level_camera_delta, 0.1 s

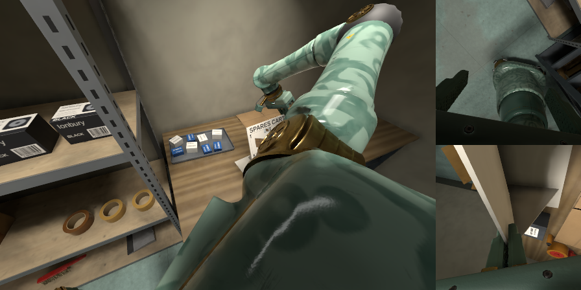R 310 371 541, 63 76 -15, -41 49 77, 3. L -380 529 -62, 0 100 0, 50 0 87, 110. Base. Head -60 45. Camera 623, 0 71 71, 100 0 0

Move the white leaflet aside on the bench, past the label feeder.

R500476499500500500497 L500500500
